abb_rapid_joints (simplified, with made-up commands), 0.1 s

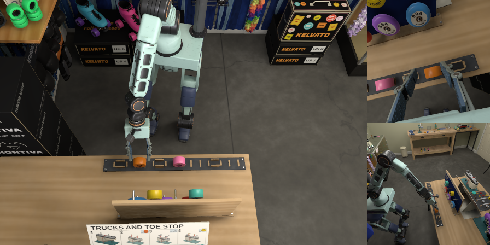R joints -4 31 -10 116 53 14 -64, 579 -14 117, 42 8 -91, 20 -98 1, 62. Torso joints 358. Base. Camera 1047 203 1400, -46 -4 -89, -17 99 4
MoveAbsJ [-3.7,31.1,-10.1,116.0,52.6,14.1,-64.5], v10, fine, tool0;
g_MoveTo 62.4;
Set_torso [358.0];
Set_base [0.0,0.0,0.0];

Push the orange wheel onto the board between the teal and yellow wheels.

MoveAbsJ [2.2,32.3,-4.3,117.4,55.8,11.0,-70.3], v300, fine, tool0;
Set_base [0.0,-0.1,0.0];
